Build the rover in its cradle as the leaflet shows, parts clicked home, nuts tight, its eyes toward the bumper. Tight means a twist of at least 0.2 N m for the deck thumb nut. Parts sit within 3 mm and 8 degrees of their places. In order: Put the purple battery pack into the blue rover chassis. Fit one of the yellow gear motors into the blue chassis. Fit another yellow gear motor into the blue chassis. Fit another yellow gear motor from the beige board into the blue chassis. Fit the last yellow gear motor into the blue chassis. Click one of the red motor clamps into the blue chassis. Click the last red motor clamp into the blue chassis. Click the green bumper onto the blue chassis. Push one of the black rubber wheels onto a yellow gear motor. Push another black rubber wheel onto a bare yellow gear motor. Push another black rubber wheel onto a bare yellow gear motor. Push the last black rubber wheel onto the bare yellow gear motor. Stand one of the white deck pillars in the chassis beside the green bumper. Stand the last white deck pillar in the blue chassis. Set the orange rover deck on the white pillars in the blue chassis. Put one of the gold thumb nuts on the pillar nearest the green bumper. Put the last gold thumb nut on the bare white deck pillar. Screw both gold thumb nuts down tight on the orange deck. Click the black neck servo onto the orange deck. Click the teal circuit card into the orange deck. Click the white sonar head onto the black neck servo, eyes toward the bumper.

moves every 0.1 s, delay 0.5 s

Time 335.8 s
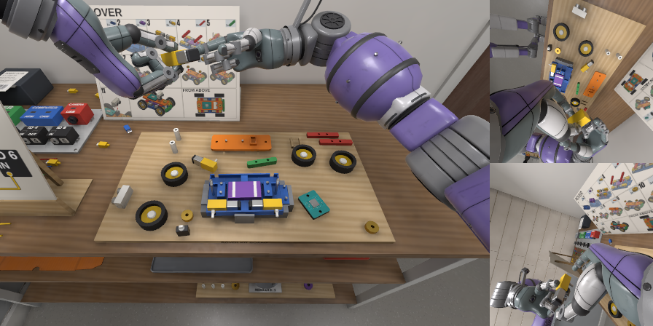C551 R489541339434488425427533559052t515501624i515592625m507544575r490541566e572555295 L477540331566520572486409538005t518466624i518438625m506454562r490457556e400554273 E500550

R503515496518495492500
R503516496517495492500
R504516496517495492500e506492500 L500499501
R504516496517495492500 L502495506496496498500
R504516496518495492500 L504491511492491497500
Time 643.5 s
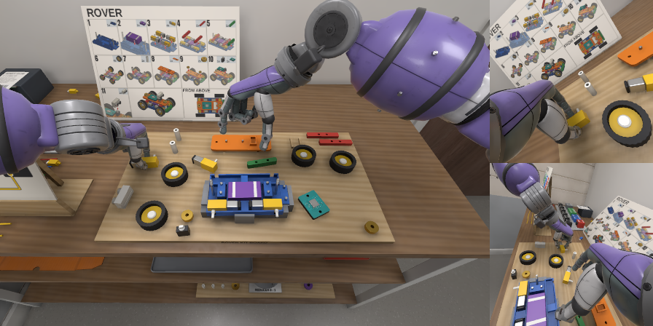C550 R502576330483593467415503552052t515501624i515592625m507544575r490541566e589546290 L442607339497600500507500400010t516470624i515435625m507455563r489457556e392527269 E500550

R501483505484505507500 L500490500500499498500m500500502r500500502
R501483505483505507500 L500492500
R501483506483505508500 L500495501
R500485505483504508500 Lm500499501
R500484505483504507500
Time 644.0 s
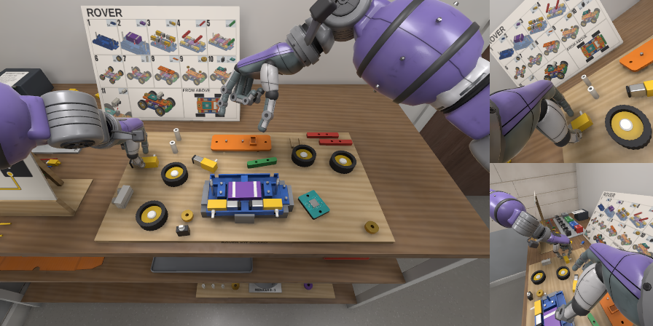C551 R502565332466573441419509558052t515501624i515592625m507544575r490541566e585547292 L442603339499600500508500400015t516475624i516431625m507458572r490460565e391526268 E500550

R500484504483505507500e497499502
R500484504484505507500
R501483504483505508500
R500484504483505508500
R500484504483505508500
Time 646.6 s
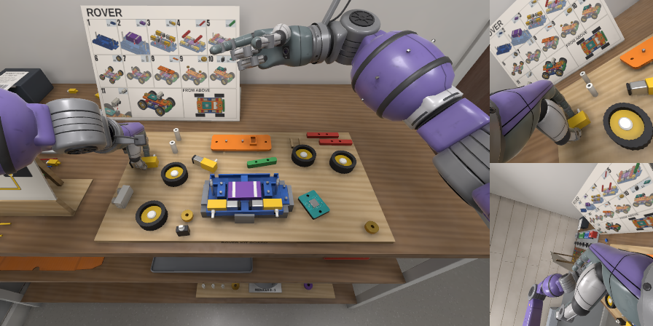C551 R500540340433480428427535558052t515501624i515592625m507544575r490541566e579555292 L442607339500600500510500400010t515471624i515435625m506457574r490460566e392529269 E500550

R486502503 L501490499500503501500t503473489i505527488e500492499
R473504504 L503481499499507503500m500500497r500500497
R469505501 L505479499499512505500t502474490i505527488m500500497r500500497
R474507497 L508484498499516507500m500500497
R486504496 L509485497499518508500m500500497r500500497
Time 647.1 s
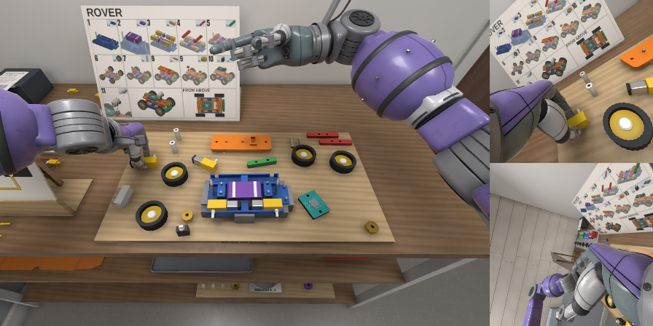C551 R500540340433480428427535558052t515501624i515592625m507544575r490541566e579555292 L442607339500600500510500400006t515469624i516440625m507456573r490460565e392529268 E500550

R495502498 L510485497499518509500
L509485497499518509500t503474489m500500497r500499497e504486502
L509486497499518509500e503490502
L508486497499518508500e501495500
L508485497500518508500m500500497r500499498e500495499
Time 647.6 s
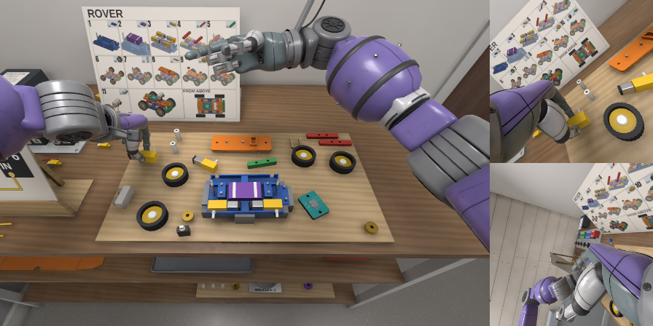C551 R488543340434480428426535558052t515501624i515592625m507544575r490541566e572556294 L444600339492600500491499400005t515468624i516440625m507456569r490460561e392525268 E500550

L507485497501518508500
L508485497502518509500
L507485496504518509500t504474490m500499499r500499499
L506486496505517508500
L505485496506517508500
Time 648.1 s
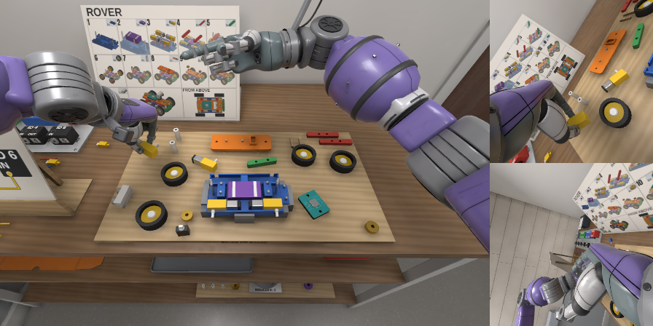C551 R488542340433480428427535558052t515501624i515592625m507544575r490541566e572557294 L448590337475597505457494410005t515467624i516440625m507456565r490458557e393518268 E500550

L506485497506517508500
L506485497506517508500e496499494
L505486496506517508500e496502494
L504486496506517508500
L505486496506517508500
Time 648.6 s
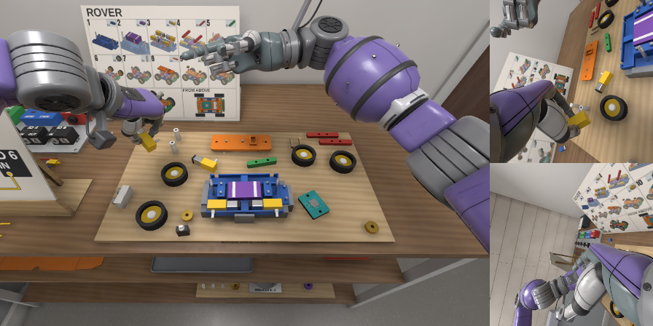C550 R488543340433480428427535558052t515501624i515592625m507544575r490541566e572557294 L451583336464591522432491428005t515468624i516440625m507455563r490457555e392515267 E500550

L505486496506516508500
L505486497506517509500
L505486497506517509500e495504494
L504486497505517508500e495503493
L503486496505517508500
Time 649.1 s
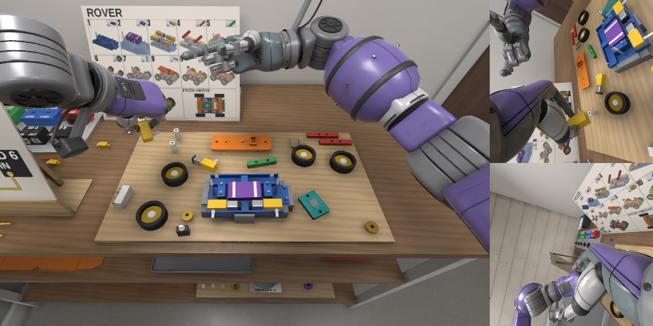C550 R488543340433480428427535558052t515501624i515592625m507544575r490541566e572557294 L453575335462583541415487448005t516468624i516440625m507455563r490457555e391515264 E500550

L504486497506516508500
L503491498504510505500
hold
hold
hold
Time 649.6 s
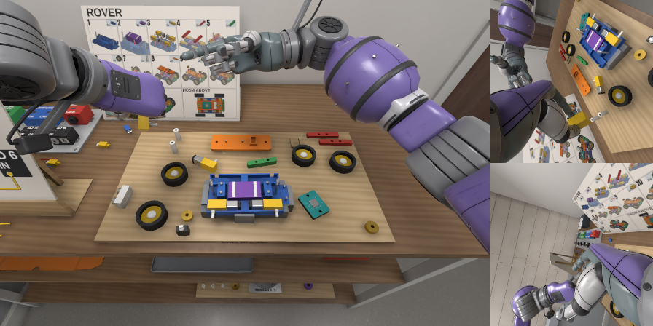C551 R488543340433480428427535558052t515501624i515592625m507544575r490541566e572557294 L456567334466571561406477474005t516468624i516440625m507455563r490457555e389515261 E500550

L502495498502507503500e498505498
L503489497505514507500
R499500500 L503486497506517508500
L504485497506517508500
L504485497506517508500
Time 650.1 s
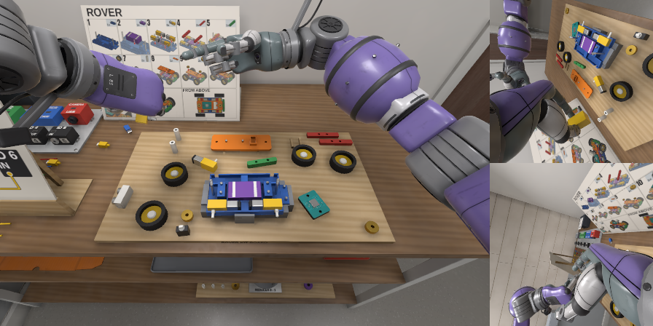C551 R488542340433480428427535558052t515501624i515592625m507544575r490541566e572557294 L457564333469566568405472484005t516468624i516440625m507455563r490457555e388514259 E500550

L504486497506517508500
L503486498506517509500e497503496
L503485498506517508500
L503486498506517508500
L503486498506517508500
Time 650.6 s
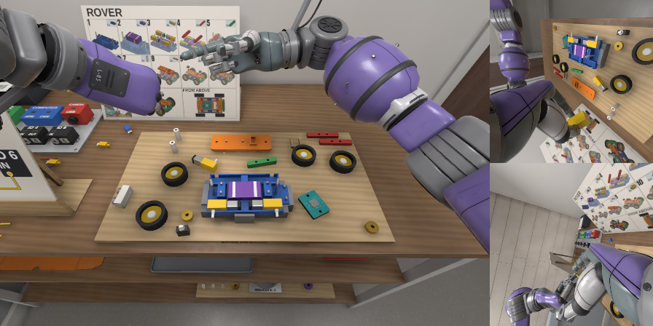C551 R487543340433480428427535558052t515501624i515592625m507544575r490541566e572557294 L459557332482556581409460507005t516468624i516440625m507455563r490457555e386514256 E500550

L503486498506517509500
L503485498506517509500t504474489i504526488
L503485498506517508500e500504501
L504485498506517508500e500504502
L503486499506517508500e501500502
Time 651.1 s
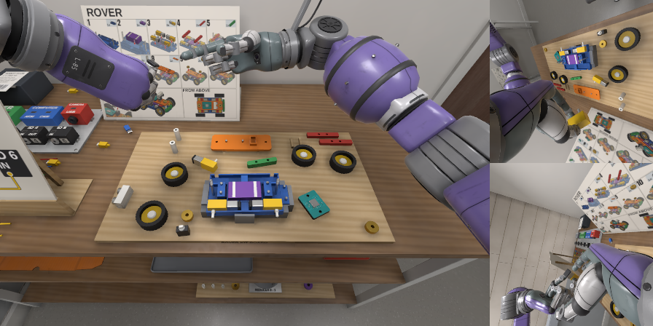C550 R487543340433480428427535558052t515501624i515592625m507544575r490541566e572557294 L462549331502545589422445529005t516468624i516440625m507455563r490457555e385515253 E500550

L503485499506517509500e502494502
L504487499507517508500
L504488499507517508500
L505492498508517507500
L507497498508517506500
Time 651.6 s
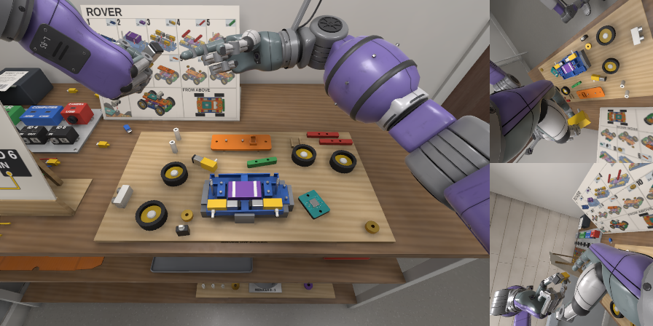C551 R487542340433480428427535558052t515501624i515592625m507544575r490541566e572557294 L464541330521537590440432542005t516467624i517440625m507455563r490457555e385515253 E500550

L508503497509517505500
L509506497510517505500
L510508497511516504500
L511509498510515503500
L513509505507510502500
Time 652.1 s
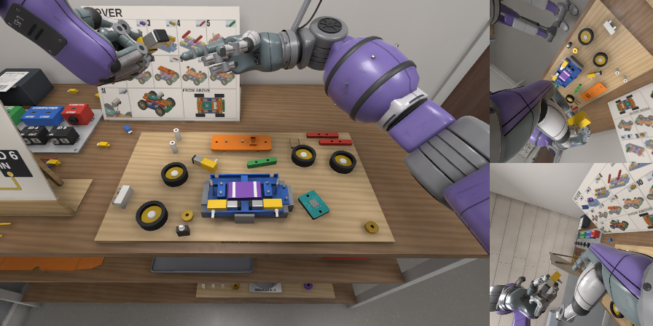C551 R487543340433480428427535558052t515501624i515592625m507544575r490541566e572557294 L468536329546530584467418547005t516467624i517440625m507455563r490457555e386514255 E500550

L515507511504506502500e507495513
L511504509
hold
hold
L499500500
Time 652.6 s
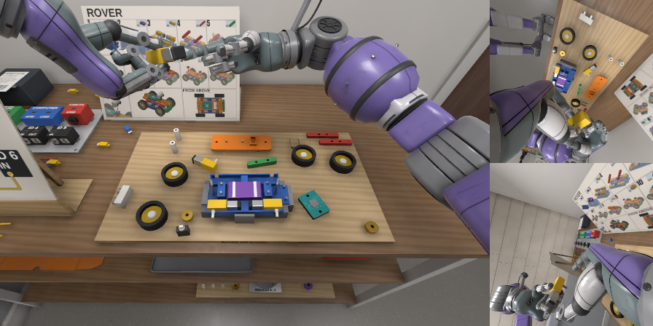C550 R487543340433480428427535558052t515501624i515592625m507544575r490541566e572557294 L474539328565520573485409539005t516467624i517440625m507455563r490457555e386518256 E500550

R501499500501500500500
R504496498506499498500
R507493494511497495500
R508494493514496493500
R508500494516495493500
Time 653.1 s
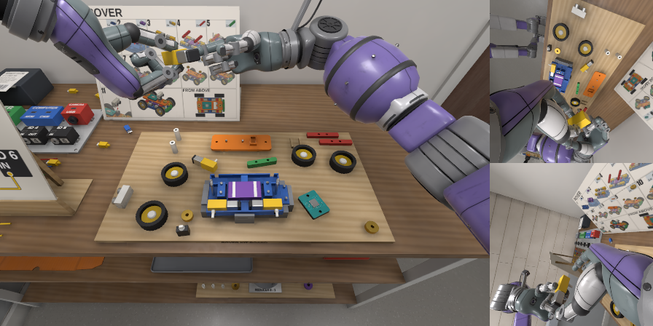C550 R487543340433480428427535558052t515501624i515592625m507544575r490541566e572557294 L477540331567520572486408538005t516467624i517440625m507455563r490457555e388516259 E500550

R507506495517495492500 Lt505474490
R505511495518495492500 L500499501499499500500
R504514495517495492500 L499495506496495499500
R504515496517494492500 L499491511492491497500
R504515497517495492500e505491501 L499491514489489496500
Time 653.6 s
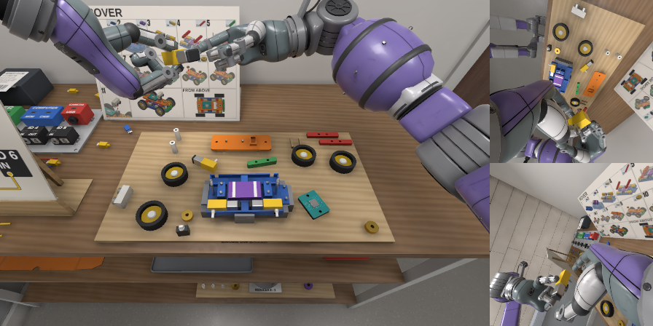C550 R490541338436497424427531560052t515501624i515592625m507544575r490541566e574553295 L477540331567520572486408538005t516467624i517440625m507455563r490457555e387516259 E500550

R503516496517495492500 L499495515488487496500
R504516495517495492500 L499503513487486497500
R504516495518495493500 L500510511487485496500t501474489
R503516495517495493500 L500516509487486496500
R503516495517495492500 L500520508487486496500e507498509
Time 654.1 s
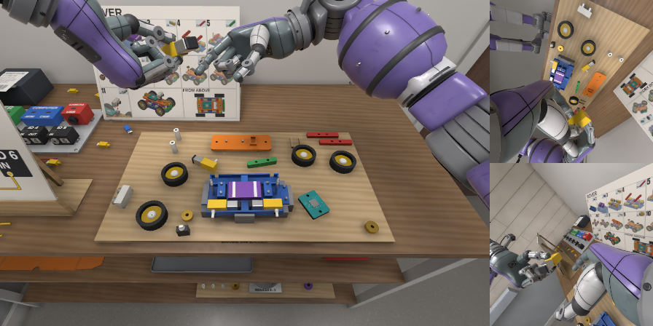C551 R493550335446533422424521562052t515501624i515592625m507544575r490541566e575548296 L476538335560525576479413545005t518467624i517440625m507455563r490457555e390513262 E500550

R503516495517495492500 L500521508487486496500e507499509
R503516495517495492500 L500520508488486496500e507500509
R503517495517495492500 L500522507487486496500e507501509
R503516494518495492500 L500521508487486496500
R503517494517495492500 L500521508487486496500
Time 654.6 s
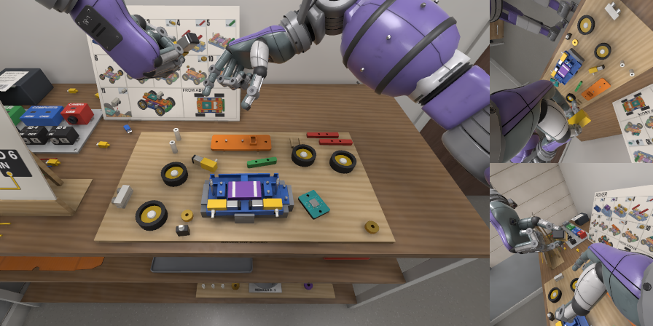C551 R496559333459562433421513560052t515501624i515592625m507544575r490541566e579546295 L475544341542541581460428557005t518467624i517440625m507455563r490457555e394512268 E500550

R504516494517495493500 L500521508487486496500
R504517494517495493500 L500521508487487497500
R504517493517495492500e511497495 L500522508487487497500
R504517493517495492500 L500521508487486496500
R504517493517495492500 L499522509487485496500t500474490i504527488
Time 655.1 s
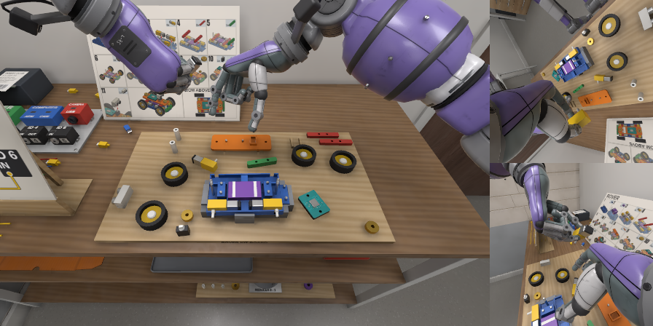C550 R498569331475585454417506556052t515501624i515592625m507544575r490541566e584546293 L475556345525557578440445559005t518467624i517440625m507455563r490457555e398512273 E500550

R505517492517495492500 L500521509488486496500
R505517492516495493500 L500521509488486496500e510504510
R504518494513496495500 L500521509487486496500
R502518496508498497500 L499521509487486496500
R501512498504499498500 L499522509487486496500
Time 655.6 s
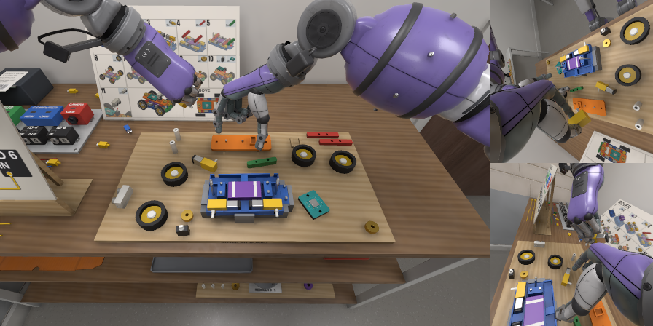C551 R500577329489597478413502550052t515501624i515592625m507544575r490541566e588545291 L474566348512572568425462554005t518467624i517440625m507455563r490457555e401515277 E500550

R500505499 L499522509487486496500
L499521509488487496500
R500500500 L499522510487486496500
L499521511487486496500e514511510
L499521511487486497500e516512511
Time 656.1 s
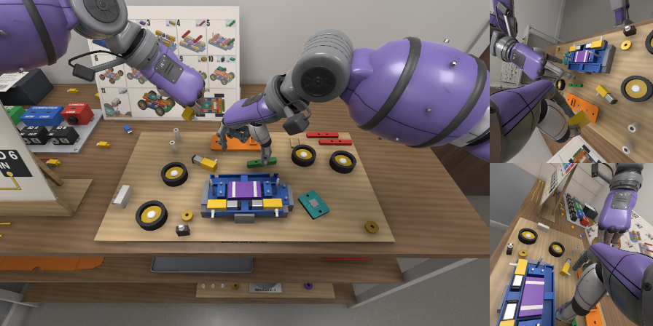C551 R503587326500600500410500544052t515501624i515592625m507544575r490541566e593548288 L473580353502587549409481538005t516467624i516440625m507455563r490457555e408520284 E500550

L498520512488487497500e516514510
L498521512488486496500e517515510
L498521513488486496500
L498521513488487497500
L498522509491490497500
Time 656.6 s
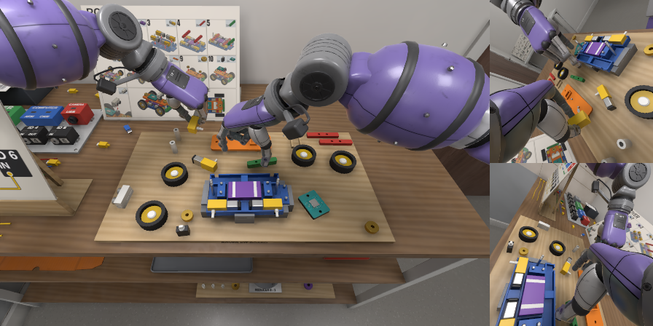C551 R503587326500600500410500544052t515501624i515592625m507544575r490541566e593548288 L473591357499596527402494517005t516467624i516440625m507455563r490457555e415526290 E500550

L499520506494493498500
L499513503
L500505501499499500500
hold
hold
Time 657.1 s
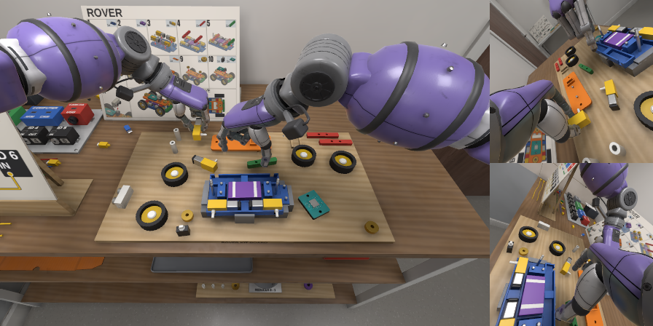C551 R503587326500600500410500544052t515501624i515592625m507544575r490541566e593548288 L472603362502600505400502495005t516467624i516440625m507455563r490457555e425536295 E500550

L502489499500496500500
L504478497500492500500
L507475493501487500500e477473492
L509479489500483500500
L506484487500481500500
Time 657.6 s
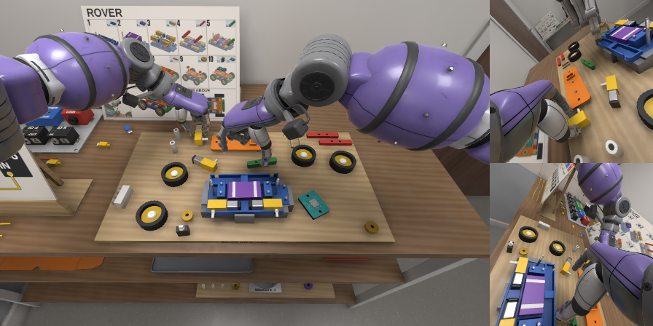C550 R503587327500600500410500544052t515501624i515592625m507544575r490541566e593548288 L472606363502600503400502491005t516467624i516440625m507455563r490457555e427539295 E500550

L501487488500480499500
L495490487500480499500
L489492486499480499500
L485495485499480500500e484476484
L482497485499480500500t503474489e485480484
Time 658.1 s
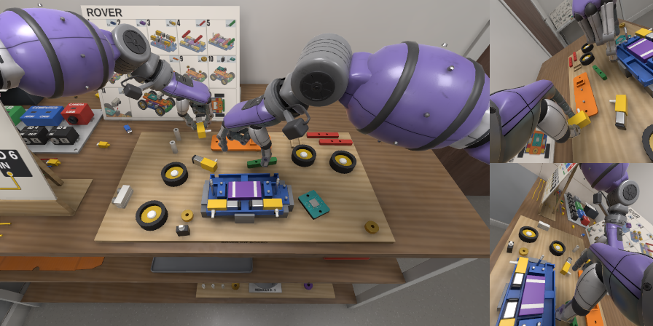C550 R503587326500600500410500544052t515501624i515592625m507544575r490541566e593548288 L475595359501600504406502467005t516467624i516440625m507455563r490457555e417526291 E500550

L481498485500480500500e486482484
L480499485499480500500e487484484
L481499486499480500500e486490484
L481502487499480500500e482503484
L481505490500480500500e479515484
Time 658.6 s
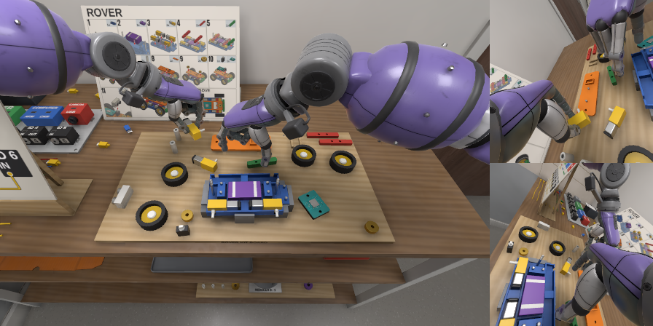C550 R503587326500600500410500544052t515501624i515592625m507544575r490541566e593548288 L469592352500600503423502436005t516467624i516440625m507455563r490457555e408514283 E500550

L479507492500479500500e480523486
L479510493500479500500e482527487
L479511494500479500500e484527488
L480513495500480500500
L480512495500480500500
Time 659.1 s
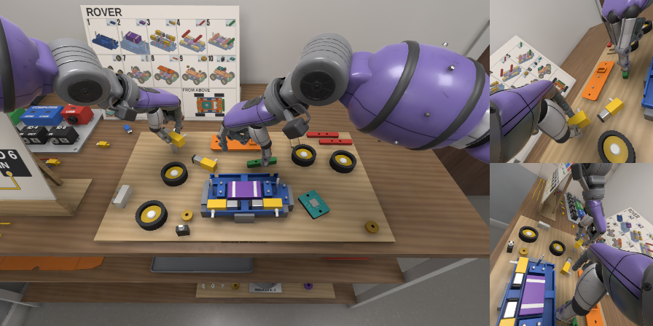C550 R503587326500600500410500544052t515501624i515592625m507544575r490541566e593548288 L459592345500600503450502413005t516467624i516440625m507455563r490457555e399512274 E500550

L480514494500480500500
L481513495500481501500
L485515496500486501500
L490517497500490500500
L495512498500495500500
